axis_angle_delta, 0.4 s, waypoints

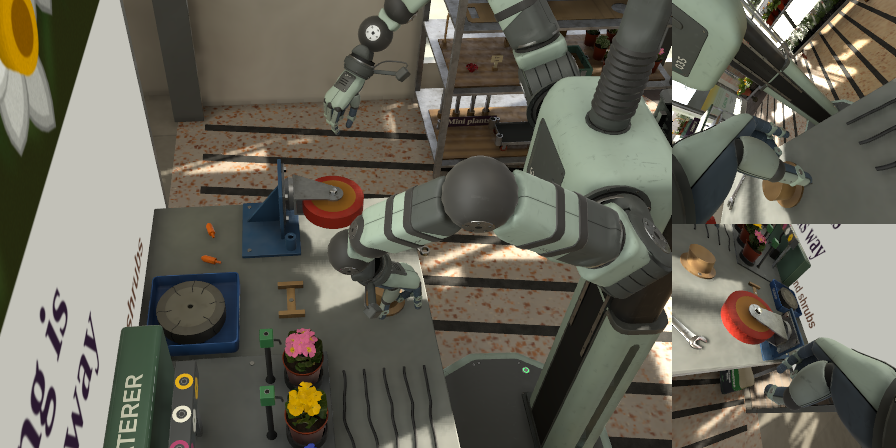R 447 -312 158, 0 0 -100, 75 66 0, 11, tips 13 23 104, 13 56 105, 5 37 62, -8 34 55. L 367 113 91, 1 1 -100, 93 38 1, 33, tips 12 -8 107, 19 -75 108, 4 -31 75, -9 -34 53. Base. Camera 524 860 1082, -4 -69 -72, -100 4 2

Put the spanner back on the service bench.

right position: 0.0 0.0 0.0; thumb: 0.0 0.0 0.0; index: 0.1 -0.1 0.0; middle: -0.1 0.0 0.0; ring: 0.0 0.0 0.0
left position: 0.0 0.0 0.0; gripper: 6.0; thumb: 0.0 1.8 -0.4; index: -0.5 -1.4 -0.4; middle: 0.1 -0.5 -1.3; ring: 0.0 0.1 0.2
base: 0.0 0.0 0.0
